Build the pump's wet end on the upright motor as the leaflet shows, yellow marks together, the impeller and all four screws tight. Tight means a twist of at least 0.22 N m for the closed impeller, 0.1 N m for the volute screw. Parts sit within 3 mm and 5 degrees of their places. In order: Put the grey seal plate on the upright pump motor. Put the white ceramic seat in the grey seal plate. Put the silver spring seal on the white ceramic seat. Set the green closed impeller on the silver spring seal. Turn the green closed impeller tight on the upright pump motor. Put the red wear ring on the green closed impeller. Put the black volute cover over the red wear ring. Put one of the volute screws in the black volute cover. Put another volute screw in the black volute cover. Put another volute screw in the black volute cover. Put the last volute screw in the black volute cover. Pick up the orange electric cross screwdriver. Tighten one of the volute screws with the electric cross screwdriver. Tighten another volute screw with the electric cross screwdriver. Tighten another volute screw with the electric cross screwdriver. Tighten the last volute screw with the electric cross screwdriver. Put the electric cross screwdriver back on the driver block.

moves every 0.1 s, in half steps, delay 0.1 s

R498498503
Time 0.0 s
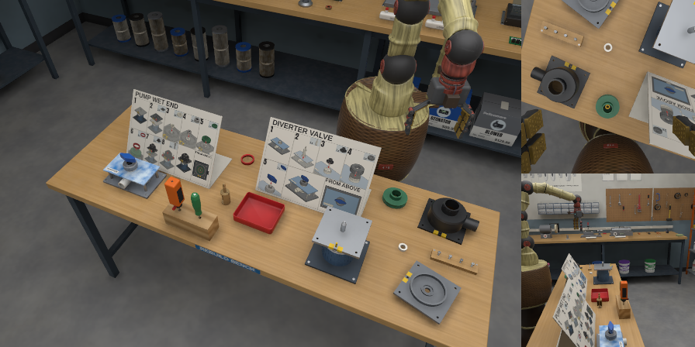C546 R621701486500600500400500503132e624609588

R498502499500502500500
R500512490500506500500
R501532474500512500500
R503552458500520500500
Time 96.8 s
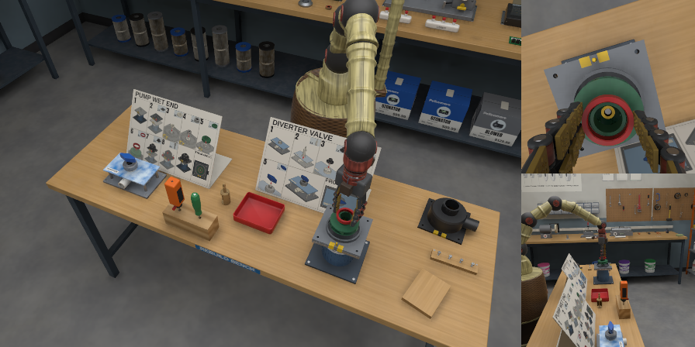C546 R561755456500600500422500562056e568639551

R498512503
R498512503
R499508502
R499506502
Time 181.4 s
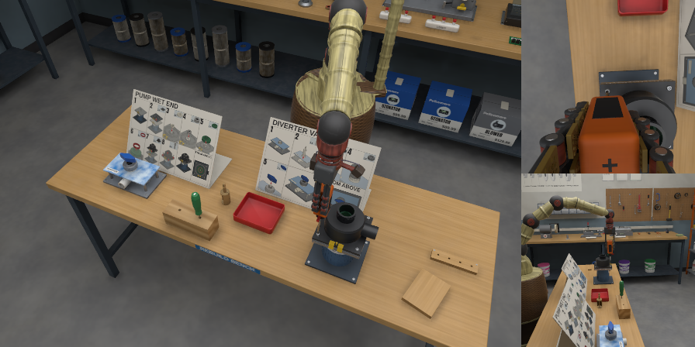C546 R541732448500600500542500591041e559638550

R498510503
R499514502
hold
R500516503
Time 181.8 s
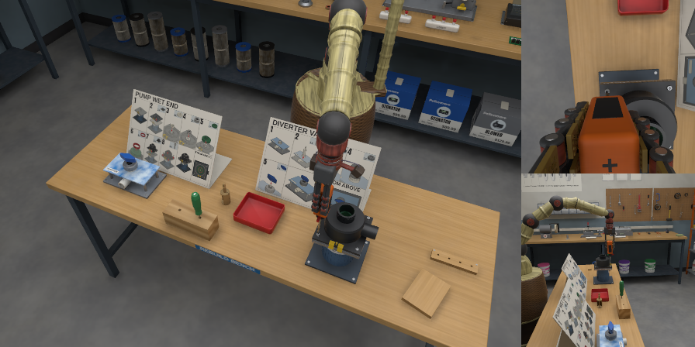C546 R541732448500600500542500591041e559639549

hold
hold
hold
R499514504500502500500
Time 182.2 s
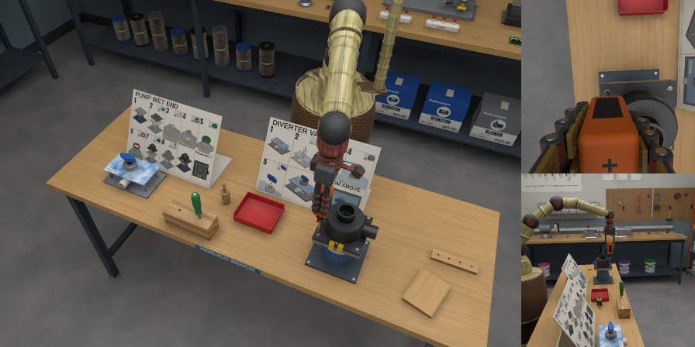C546 R541733448500600500542500591041e559639549

hold
hold
hold
R499514504
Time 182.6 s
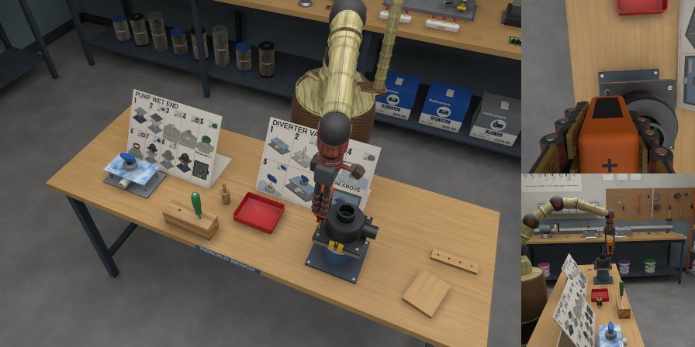C546 R541733448500600501543500590041e559639548

hold
hold
R499514504
hold
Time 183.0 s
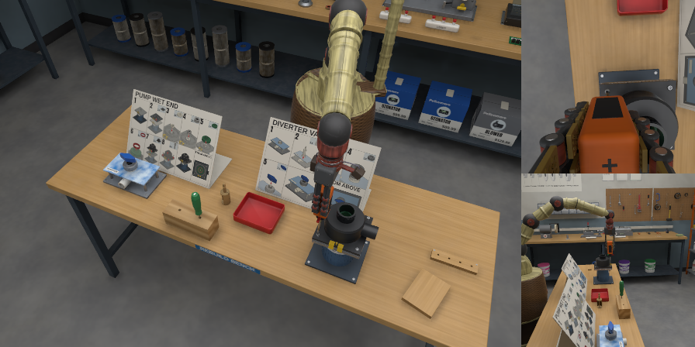C546 R541733448500600501543500590041e559639548

hold
R499514504
hold
R499514504
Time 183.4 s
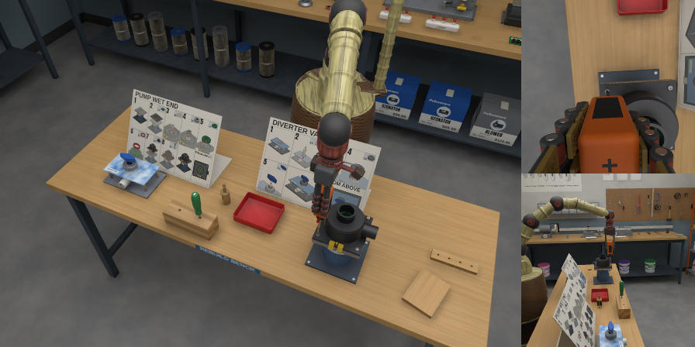C546 R541733448500600501543500590041e559640548

R499514504498502499500
hold
R499514504
hold
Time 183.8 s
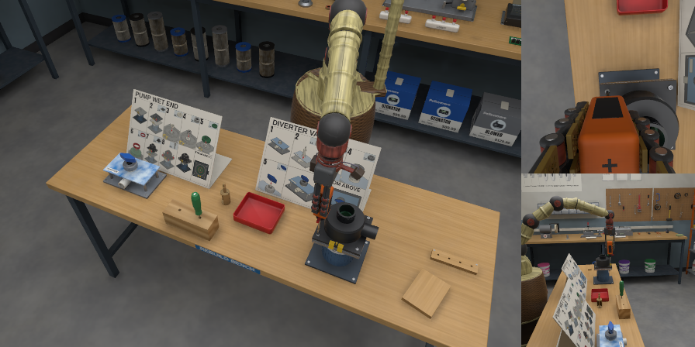C546 R541733448500600500544500590041e559639549

hold
R499514504
hold
hold
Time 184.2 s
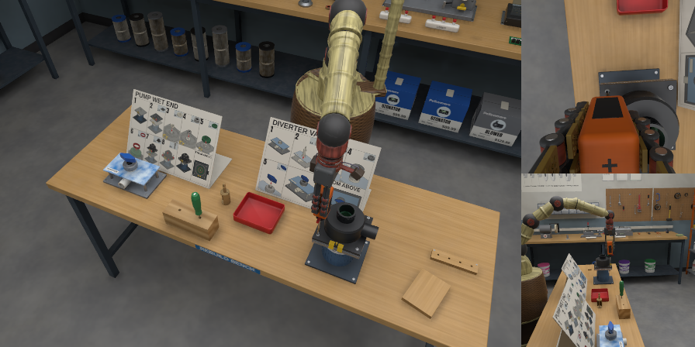C546 R541734448500600500544500590041e559639549

R500514503
hold
hold
R499514504
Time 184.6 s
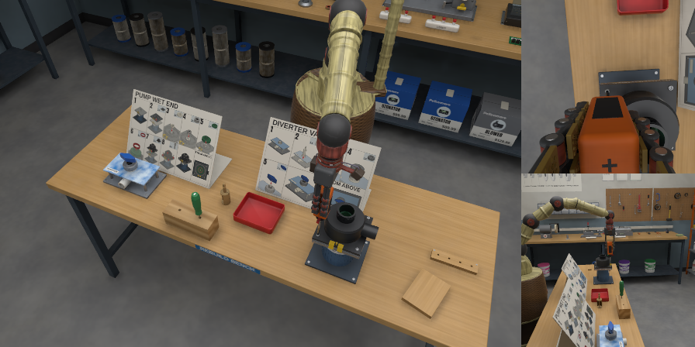C546 R541734448500600500543500590041e559640548

hold
hold
R499496502500500500500
hold
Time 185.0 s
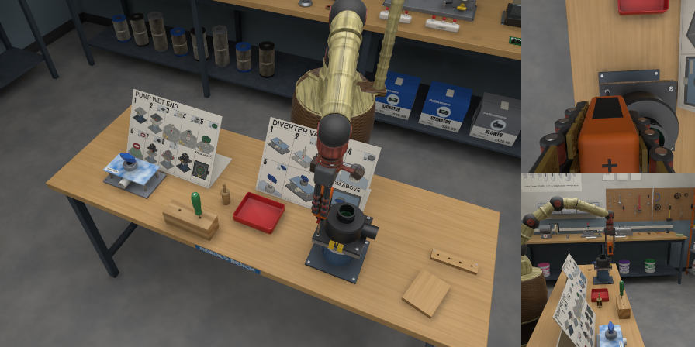C546 R541734448500600501542500591041e559640548

hold
hold
hold
R499484504
R499470504
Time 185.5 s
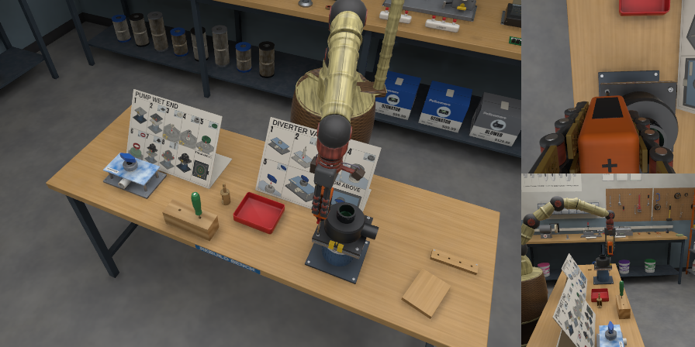C546 R541734448500600501541499591041e559639548

R502440504
R507406507
R521366512
R537384524
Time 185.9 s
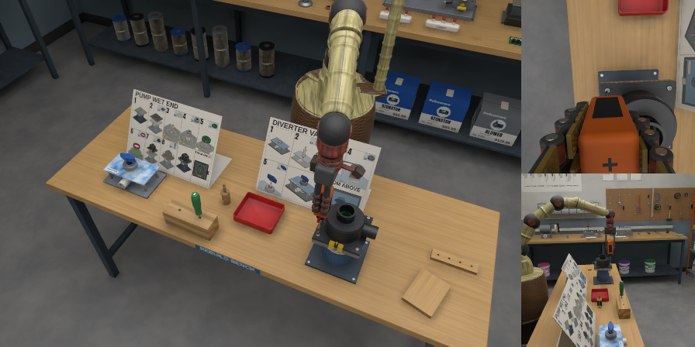C546 R541722448500600500542500591041e561634554

R560430523
R577454520
R591478528
R598492538
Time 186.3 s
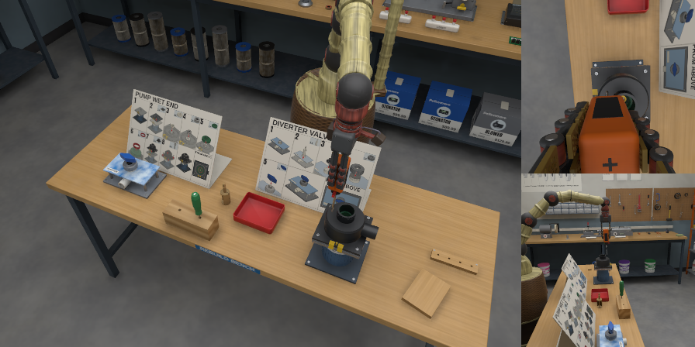C546 R555707453499600500543500591041e567629559

R599504543
R593518542
R579544534
R563568525
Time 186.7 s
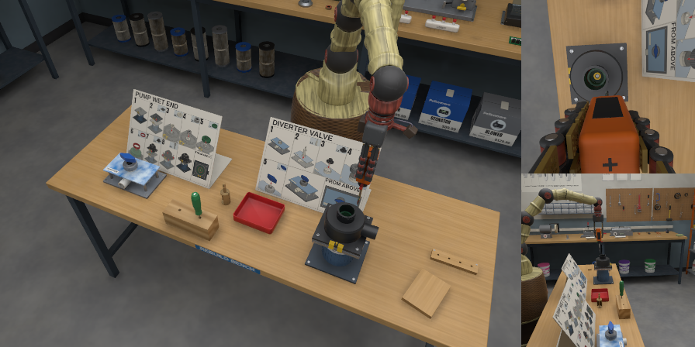C546 R573709460499600500542500591041e573625565

R538578515
R519572508500500497500
R505552506500500497500
R500530507
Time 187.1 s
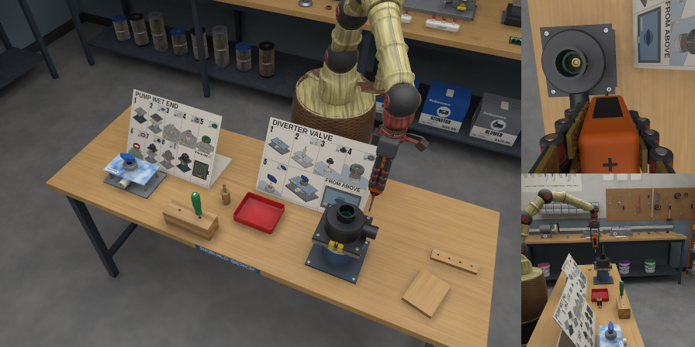C546 R583727463500600501542499591041e577627564

R498510506
hold
hold
R499494502
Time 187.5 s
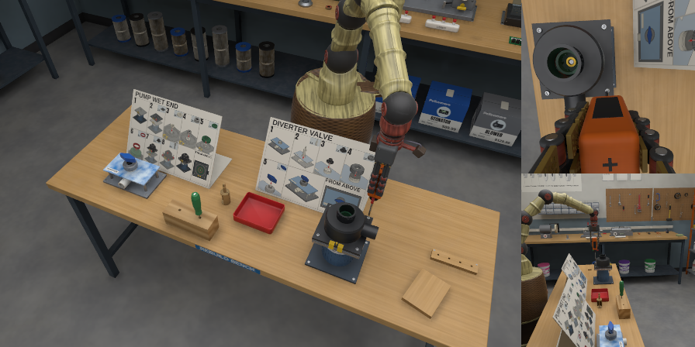C546 R583730464500600500542499591041e577627564

R499496502
R498500503
R498506503
R498508503
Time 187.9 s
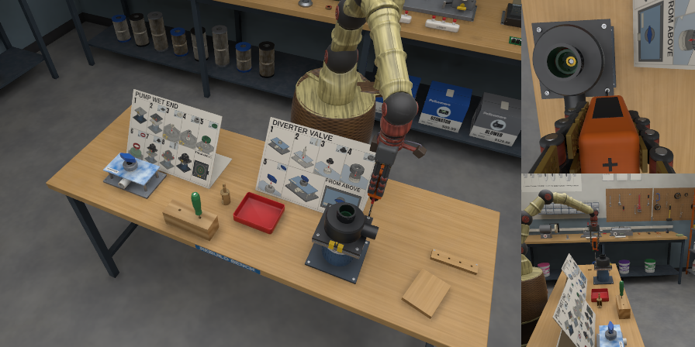C546 R583730464500600501542499591041e577628564

R498508503
R498508503
R498510503
R498512503
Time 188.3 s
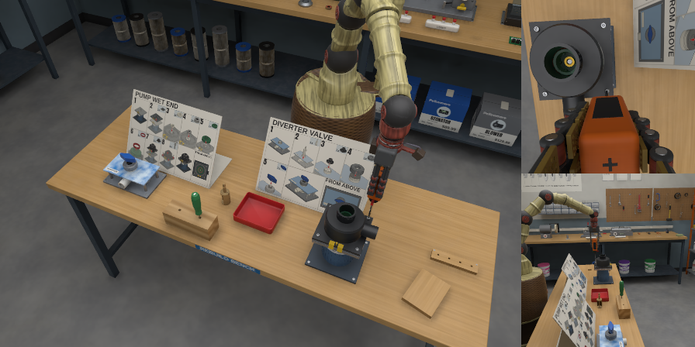C546 R583732464500600501542499591041e577628563

R497514500
hold
hold
R498514503
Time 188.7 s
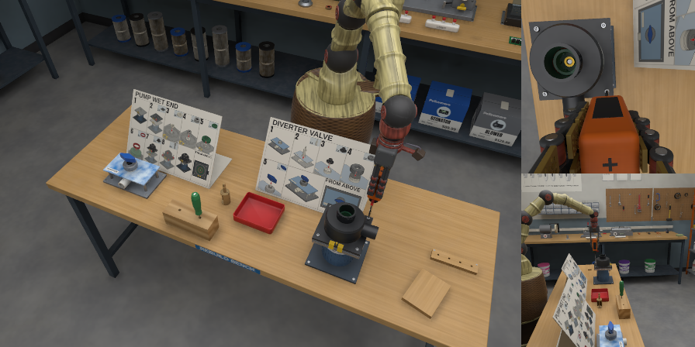C546 R583732464500600501542499591041e577629562

hold
hold
R498512503498502499500
R498512503
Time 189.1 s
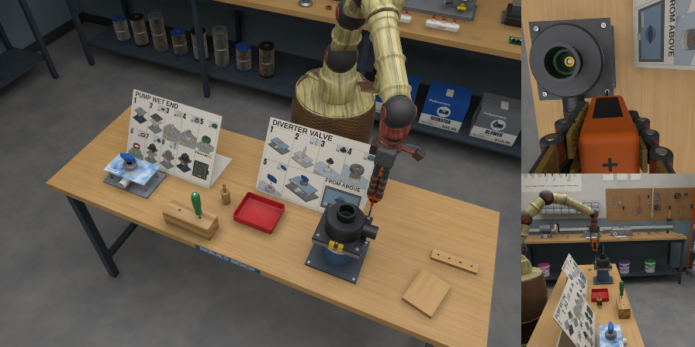C546 R583732464500600501542499591041e577629562

R498512503
R498514503
hold
hold
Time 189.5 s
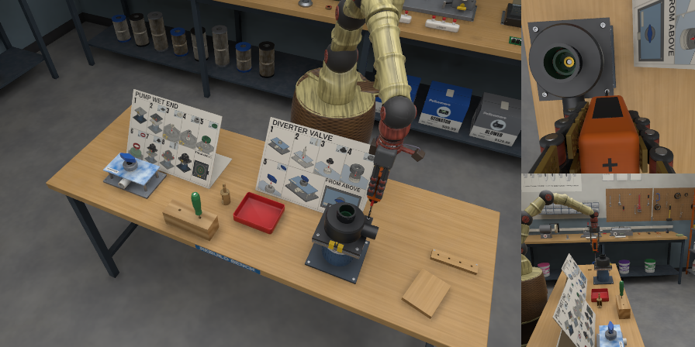C546 R583733464501600501543499590041e577629562

hold
hold
hold
hold
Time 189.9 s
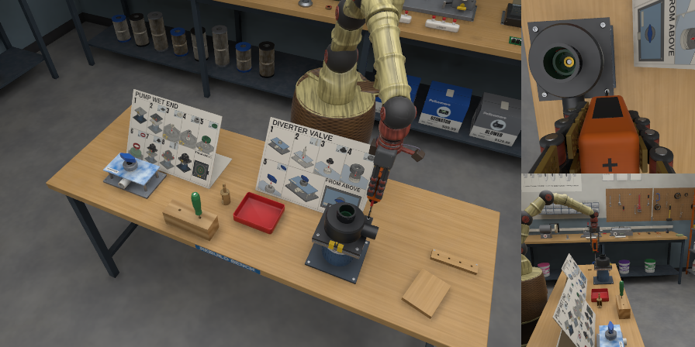C546 R583733464501600501543499590041e577629562

R498512503
R498512503
R498514503
hold
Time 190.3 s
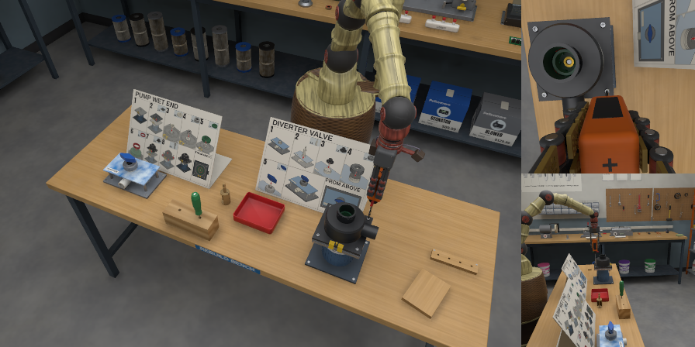C546 R583733464501600501543499590041e577629562

R498512503500502500500
R498512503
hold
R498514506
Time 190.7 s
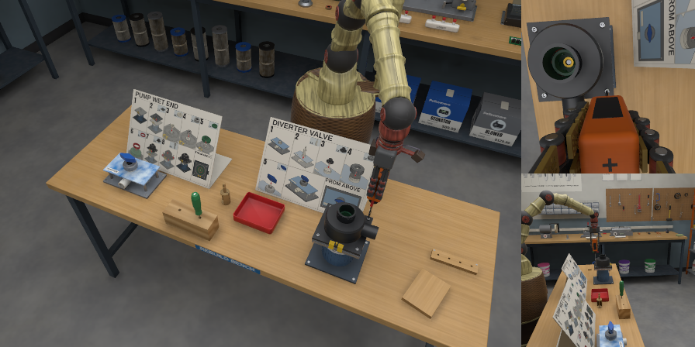C546 R583733464501600501544499590041e577629562

hold
hold
R498512503
R498512503500500500500
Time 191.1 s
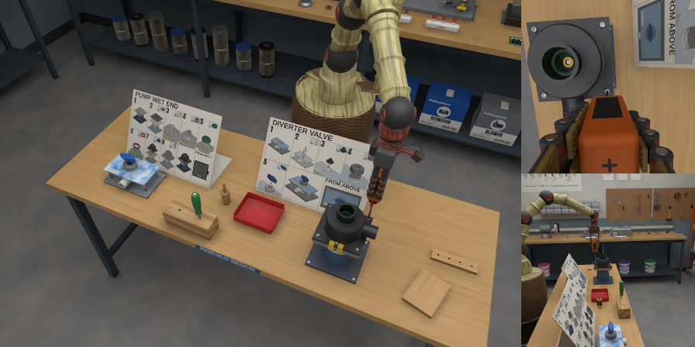C546 R583734464501600501544499590042e577629562

hold
hold
hold
R497514505
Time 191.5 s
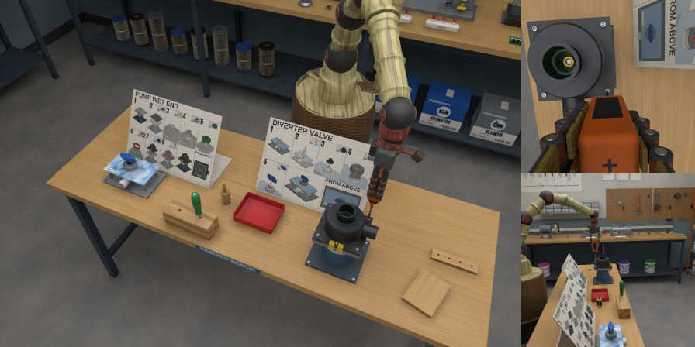C546 R583734464500600501543499590041e577629562

hold
R498494503500500500500
hold
hold
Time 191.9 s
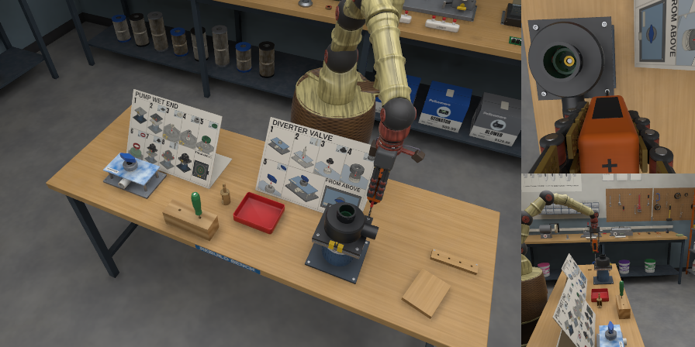C546 R583734463501600501541499591041e577629562

hold
hold
R498482503
R498466503500504500500
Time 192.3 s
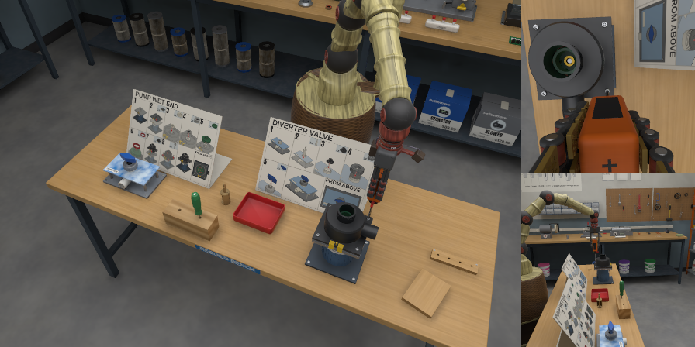C546 R583734463501600501542499591041e577629562

R495432504
R487394505
R467360508
R447400519
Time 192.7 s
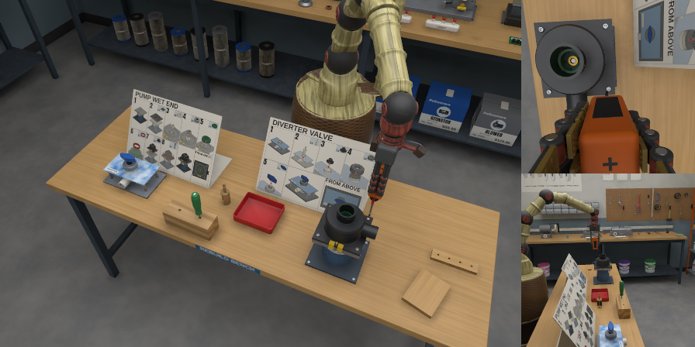C546 R582723463501600500543500590041e576625566

R423430512
R404452508
R391478516
R386490522
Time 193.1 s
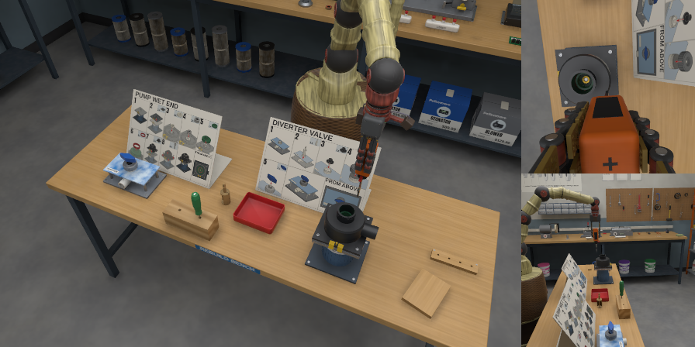C546 R568707466501600501543499590041e571622570

R387500528
R388504526
R388508523
R387508521
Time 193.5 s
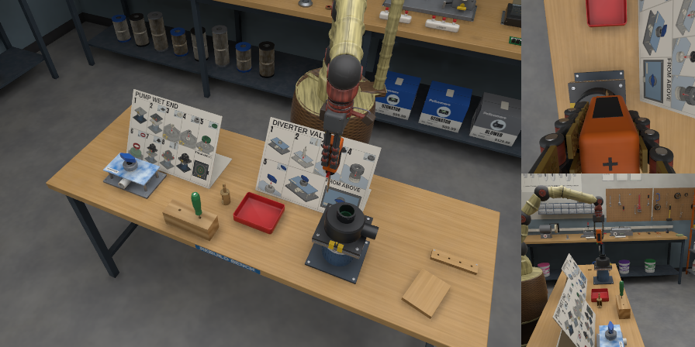C546 R545707470501600501543499590041e563622572

R387508521
R387506521
R388506523
R389506524
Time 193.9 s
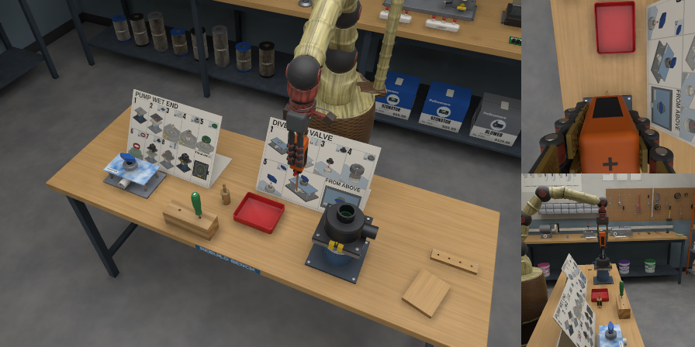C546 R518710475501600501543498590041e552624571

R391506523
R392506521
R392506521
R392506521
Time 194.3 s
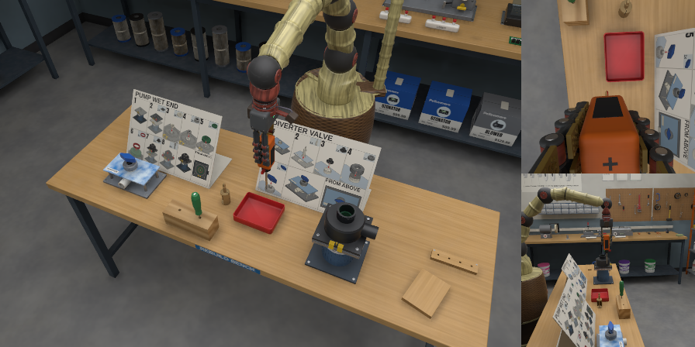C546 R494712479501600501543499590041e542628569

R393504522
R393504522
R392504521
R392506521
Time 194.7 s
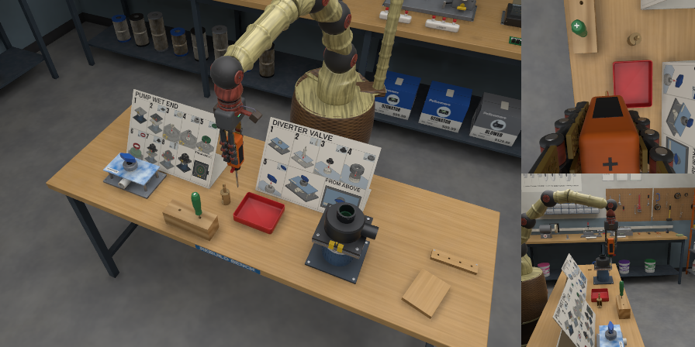C546 R473714482501600501543499590041e533632567

R393508522
R393508522
R395514524
R399526521
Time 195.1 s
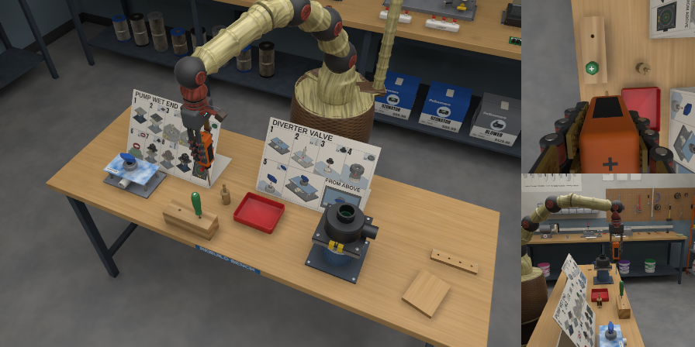C546 R450716486501600501543499590041e519641564

R410548520
R422568516
R439586513
R455592512
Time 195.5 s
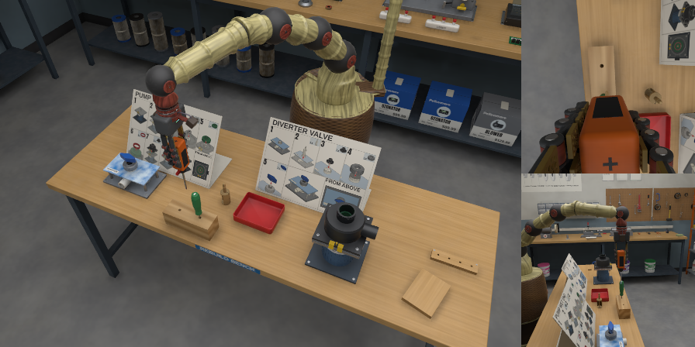C546 R430727490501600501543499590041e506655562

R467590508
R475580507
R489560505
R498536503
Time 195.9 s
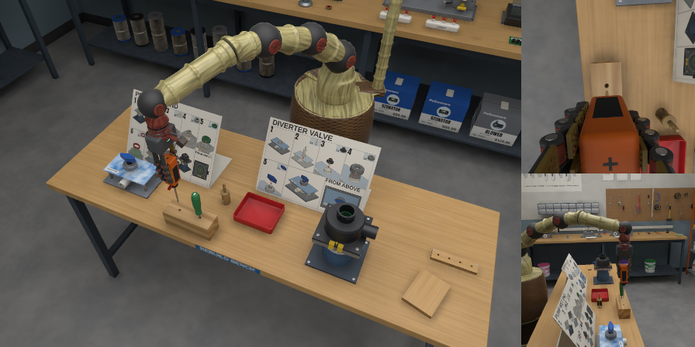C546 R420748491501600501543499590041e499667560

R503510502
hold
hold
hold
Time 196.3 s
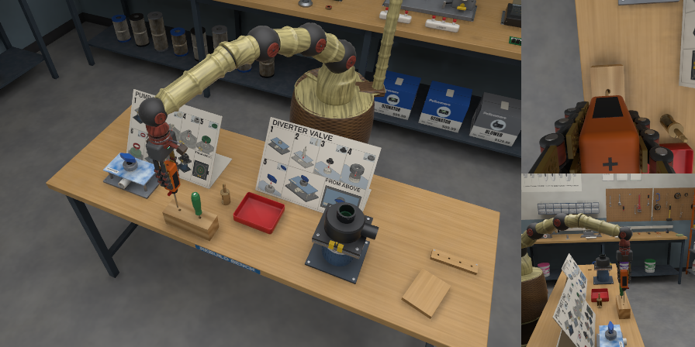C546 R420752492501600501543499590041e499667560

hold
hold
R506494502
R508494503
